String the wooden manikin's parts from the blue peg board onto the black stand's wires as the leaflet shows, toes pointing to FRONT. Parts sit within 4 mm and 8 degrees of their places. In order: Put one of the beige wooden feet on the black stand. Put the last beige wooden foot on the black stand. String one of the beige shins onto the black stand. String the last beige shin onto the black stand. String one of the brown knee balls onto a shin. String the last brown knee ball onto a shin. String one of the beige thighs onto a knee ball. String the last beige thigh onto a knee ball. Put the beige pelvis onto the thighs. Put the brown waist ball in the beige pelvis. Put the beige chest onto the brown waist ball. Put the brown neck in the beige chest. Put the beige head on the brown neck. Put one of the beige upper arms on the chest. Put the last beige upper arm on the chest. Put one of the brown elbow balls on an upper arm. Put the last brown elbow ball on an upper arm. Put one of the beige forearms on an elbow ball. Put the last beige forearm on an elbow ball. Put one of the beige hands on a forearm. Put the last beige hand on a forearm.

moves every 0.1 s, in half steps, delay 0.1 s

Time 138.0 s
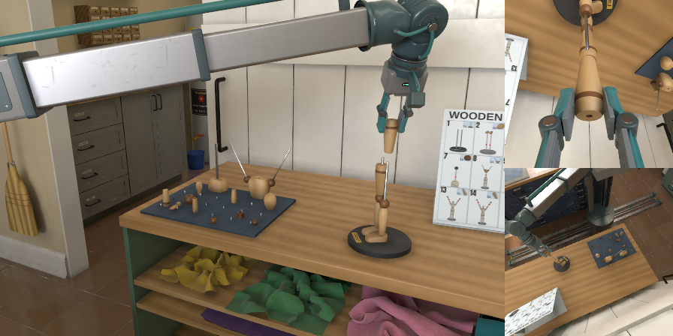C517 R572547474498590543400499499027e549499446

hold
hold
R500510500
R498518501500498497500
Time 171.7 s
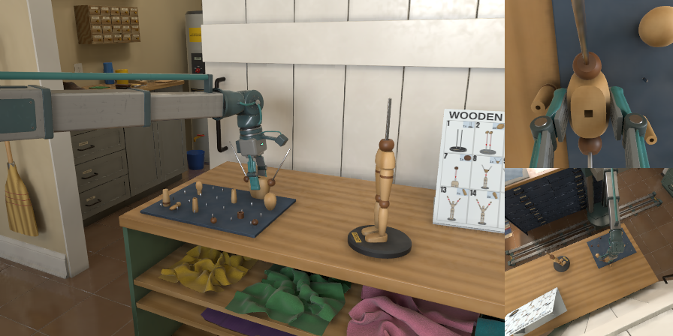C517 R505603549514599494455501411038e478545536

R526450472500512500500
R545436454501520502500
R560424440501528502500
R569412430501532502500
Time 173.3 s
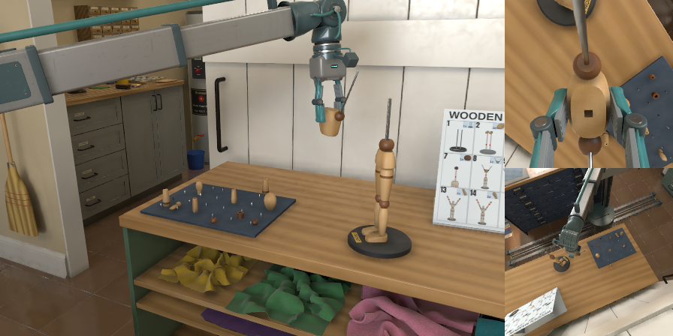C517 R548546504505599488408500460038e521495502

R571408426497532500500
R571412428497532500500
R566416432499530498500
R553434445499524498500
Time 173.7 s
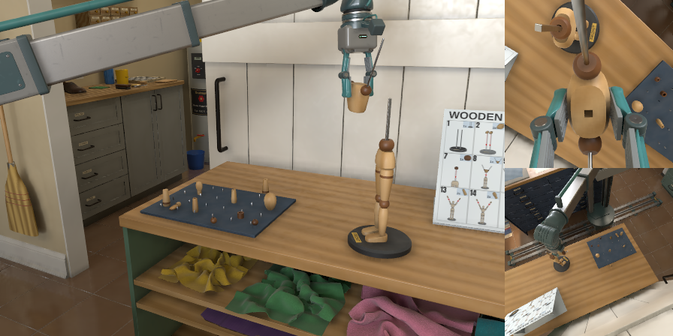C517 R560530492503599486402500479038e534481492

R537452460499518498500
R519474479
hold
hold
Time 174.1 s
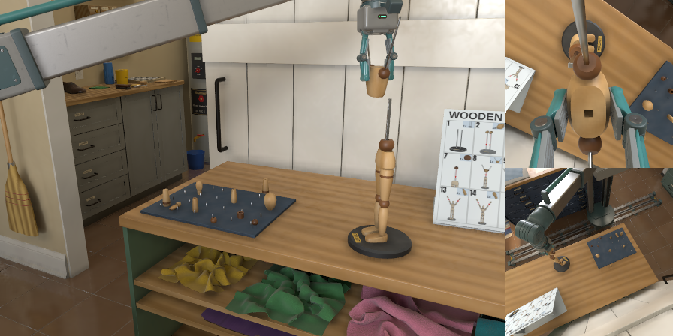C517 R567522485502599486401501489038e542472485

hold
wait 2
R510488490500504500500
R519476479500508500500
R529462469500514500500
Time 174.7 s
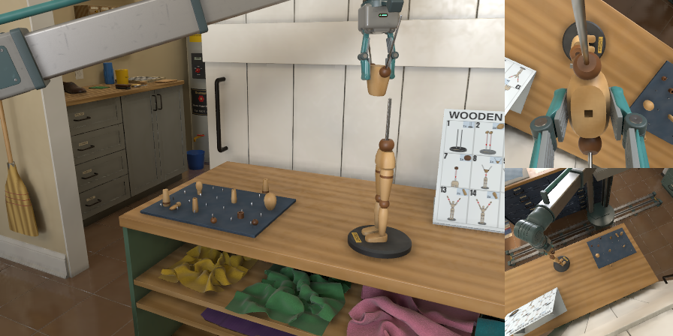C517 R567521484502599485401501490038e543472485

R531464468500514500500
R523484474500512500500
R513510484
R505528493
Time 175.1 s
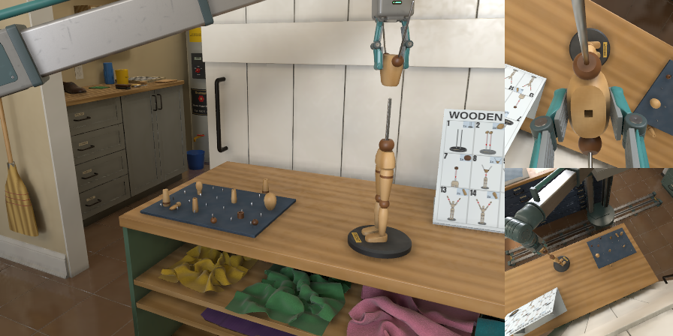C517 R572516479501599486400501498038e548467481

R502530499
R500520500
hold
hold
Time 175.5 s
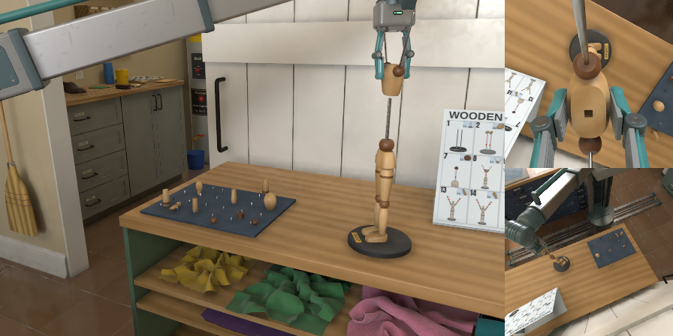C517 R572521479501599485400501498038e549471480

hold
R500504500498502501500
R498510501
R498514501
R498512501499500498500
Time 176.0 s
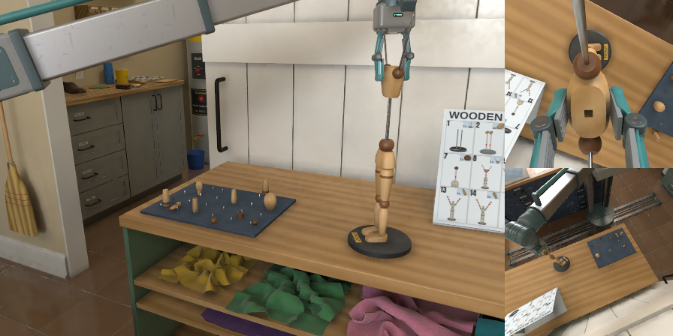C517 R572522479500599485400500499038e549472480

R500510500
R500508500
hold
hold
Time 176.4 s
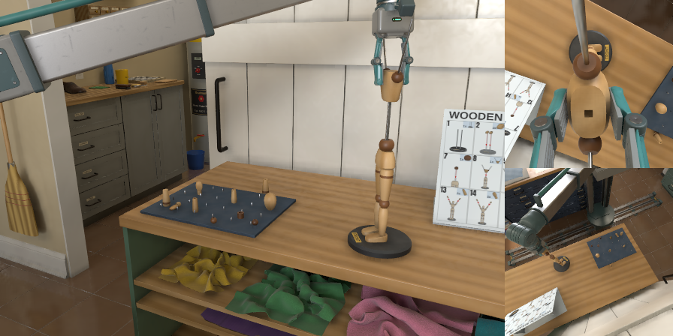C517 R572524479501599484400501499038e549474481

hold
R500514500
R500532500
R500556500
R500568500
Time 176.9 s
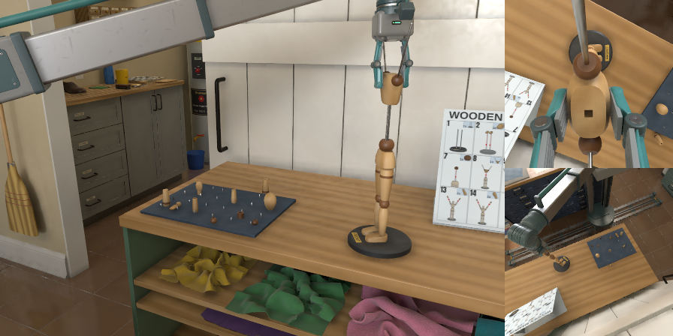C517 R572526479501599484400501499038e549476481

R500576500
R500574500
R500560500
R500542500500500500510
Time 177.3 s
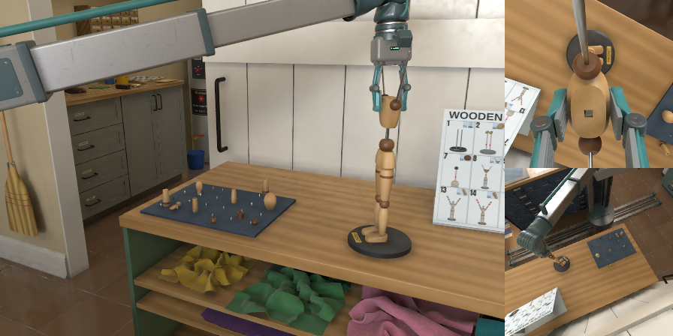C517 R572539479501599484400501499038e549487480

R500522500500500500509
hold
hold
hold
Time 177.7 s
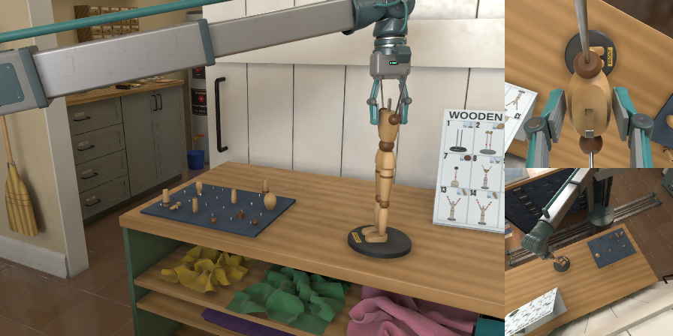C517 R572544479501599484400501499047e548492480

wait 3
R500482503
R499460506
R499428511
R497408515500500500480
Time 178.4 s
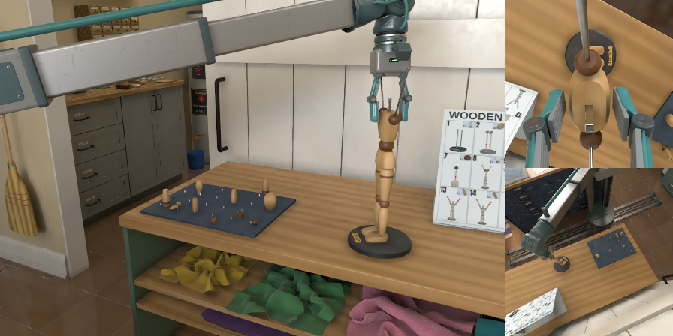C517 R572542479501599484400501499047e548490481

R491412517503500500500
R482434519
R459480522507502499500
R438520529512504498500
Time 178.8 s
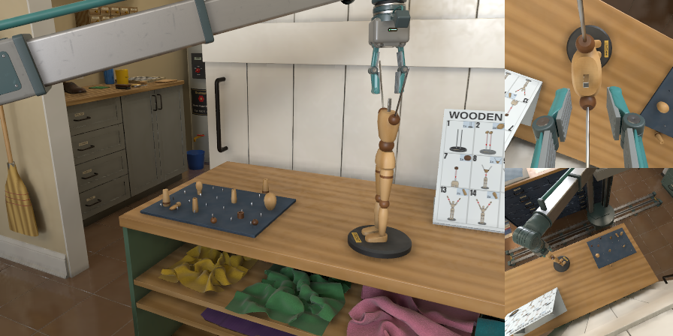C517 R571527482501599485400501499029e547477483

R415552534517504499500
R401568540522504498500
R394574543522504498500
R390578544522504498500
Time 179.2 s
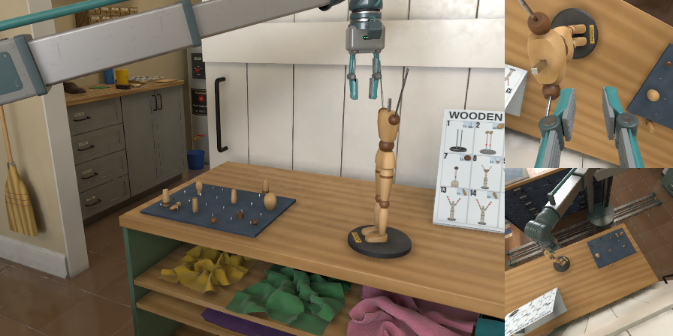C517 R558533488502600494400502501027e534482483

R390578544522506498500
R391576543522506498500
R391576543522506498500
R393578542522504498500
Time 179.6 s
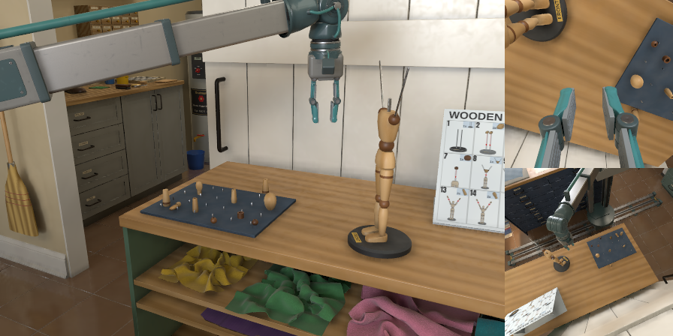C517 R539547496503600507400503505027e514495483

R396582542523504500500
R397586541523504500500
R401590540521504501500
R406596536521504501500
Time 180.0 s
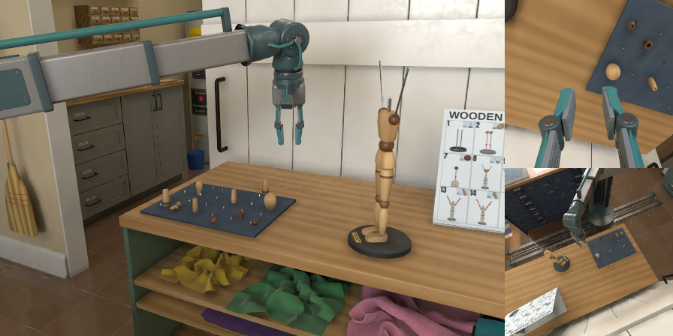C517 R520561503504598520400503508027e496509482

R411600535523504500500
R415602534523506500500
R418602532521506501500
R424598530518504501500
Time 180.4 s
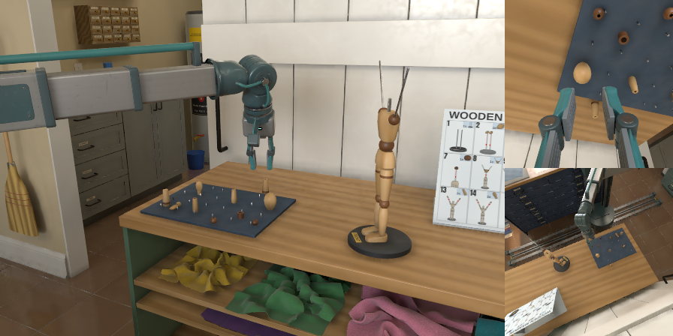C517 R504579509505595532401501511027e479526480

R442590523516502500500
R463576514
R482558507
R494540502
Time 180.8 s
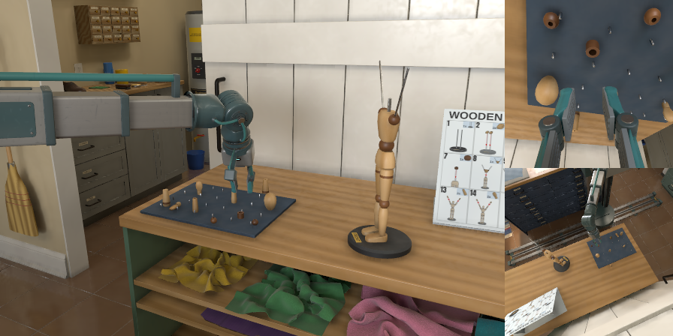C517 R494593514505591541401500513027e468541479

R498524501
hold
hold
hold
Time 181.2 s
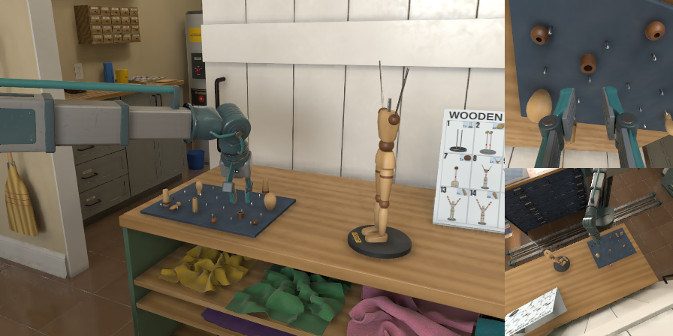C517 R493600514505591542401500513027e468546479

R499516498502500499500
R499534498
R499550498
R500552500
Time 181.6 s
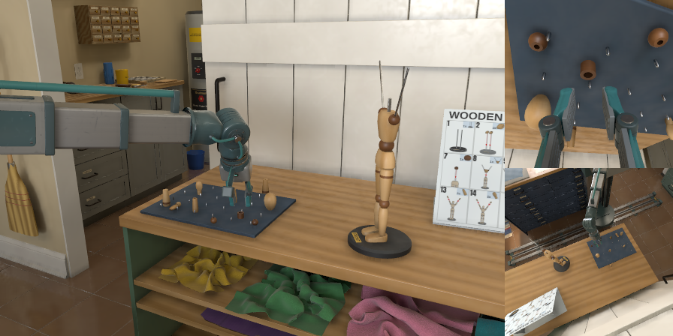C517 R493604514506591542401500513027e467548479

R500538500
R500522500
hold
hold
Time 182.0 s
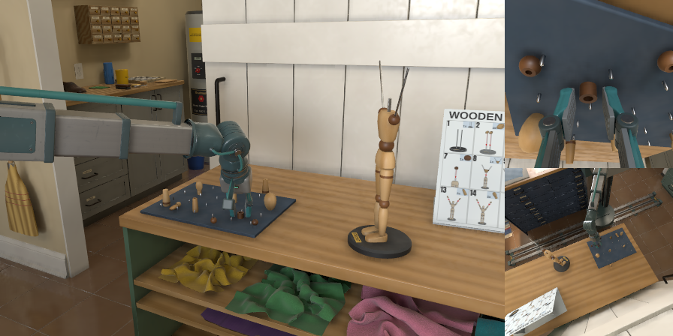C517 R493610514506590542401500513027e467554479

R500500500500502500473
hold
hold
hold
hold
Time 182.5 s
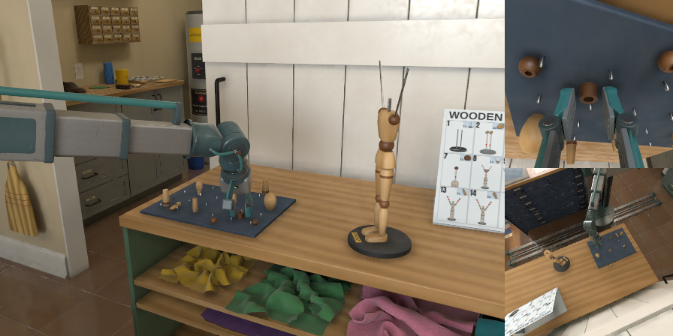C517 R493610514506590542401500513027e467554479

hold
hold
hold
hold
